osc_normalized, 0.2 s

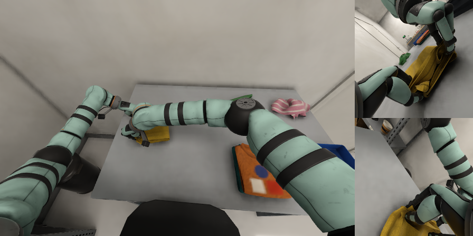R 419 224 30, 17 -5 -98, -1 100 -5, 2, tips 10 25 105, 19 38 104, 4 42 106. L 538 238 17, 2 -29 -96, -8 95 -29, 3, tips 13 -26 105, 19 -41 105, 3 -41 105. Base. Camera 145 8 548, 61 6 -79, 8 -100 -1

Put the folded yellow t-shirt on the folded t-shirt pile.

[0.005, 0.000, 0.016, 0.000, 0.000, 0.000, 1.00, 0.000, 0.000, 0.000, 0.000, 0.000, 0.000, 0.000, 0.000, 0.000, -0.001, 0.000, 0.025, 0.000, 0.000, 0.000, 1.00, 0.000, 0.000, 0.000, 0.000, 0.000, 0.000, 0.000, 0.000, 0.000, 0.000, 0.000, 0.000]
